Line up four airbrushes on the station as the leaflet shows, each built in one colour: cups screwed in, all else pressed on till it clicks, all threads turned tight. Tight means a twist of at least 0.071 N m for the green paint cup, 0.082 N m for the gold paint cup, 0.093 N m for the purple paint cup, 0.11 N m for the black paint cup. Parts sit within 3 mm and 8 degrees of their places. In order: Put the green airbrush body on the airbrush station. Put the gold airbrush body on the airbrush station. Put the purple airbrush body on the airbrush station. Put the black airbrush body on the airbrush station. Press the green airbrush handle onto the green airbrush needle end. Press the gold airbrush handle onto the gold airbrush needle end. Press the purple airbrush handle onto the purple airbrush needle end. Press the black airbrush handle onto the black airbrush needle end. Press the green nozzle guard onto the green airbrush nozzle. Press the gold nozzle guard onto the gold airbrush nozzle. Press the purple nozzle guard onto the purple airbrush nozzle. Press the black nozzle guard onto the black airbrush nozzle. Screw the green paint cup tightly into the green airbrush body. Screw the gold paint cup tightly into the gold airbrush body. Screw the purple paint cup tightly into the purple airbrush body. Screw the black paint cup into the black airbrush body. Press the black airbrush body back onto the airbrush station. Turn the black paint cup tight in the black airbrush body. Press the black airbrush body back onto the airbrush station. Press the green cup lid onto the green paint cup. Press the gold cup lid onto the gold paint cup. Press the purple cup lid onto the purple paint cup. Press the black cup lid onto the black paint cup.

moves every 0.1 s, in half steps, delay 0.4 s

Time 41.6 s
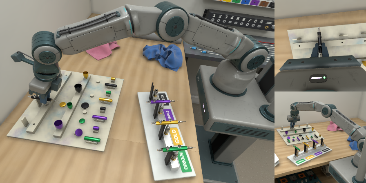C544 R426623358471596504512500599010e526552380

R510412502
R516400503500498500500
R523402506
R539418508500498500500
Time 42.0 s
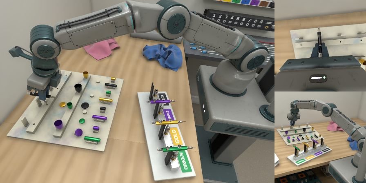C544 R427618358471596504512500599010e527549380

R557440511500496500500
R581464515500494500500e567394537
R596484520500492500500e579394539
R606496520500492498500
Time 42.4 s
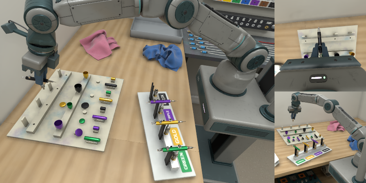C544 R430598358471596504512500599010e531540381

R608500520500492498500
R608500520500492498500
R610500522500492498500
R608500520500492498500
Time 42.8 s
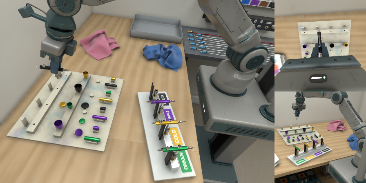C544 R445590361470595503508500600010e544520387

R608500520500494498500
R608498522500494498500
R608498522500492498500
R608500522500492498500
